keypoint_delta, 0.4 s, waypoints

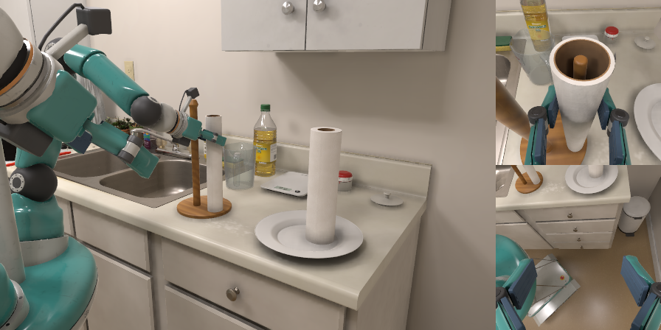R -152 112 428, 32 65 69, 85 12 -51, 96. L -93 224 1052, 63 43 65, 71 0 -70, 43. Camera 449, 0 27 96, 100 0 0

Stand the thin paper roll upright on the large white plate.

R500500500 L500495500496500505505500495
